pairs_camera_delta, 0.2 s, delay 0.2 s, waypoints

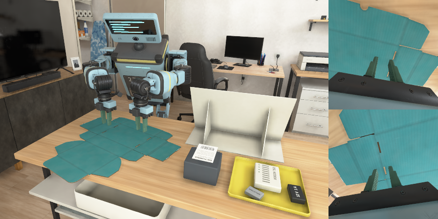R -295 64 1180, -2 93 36, 81 23 -54, 30. L -109 90 1112, -1 93 38, 81 23 -54, 30. Base. Camera 1350, 1 -93 -37

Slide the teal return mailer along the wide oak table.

R: position x=+1 y=+20 z=+26 rotation rx=+0.0 ry=-0.1 rz=+0.0 | L: position x=+18 y=+24 z=+9 rotation rx=+0.1 ry=-0.7 rz=-0.4 | base forward=+0 left=+0 turn_left=+0.0
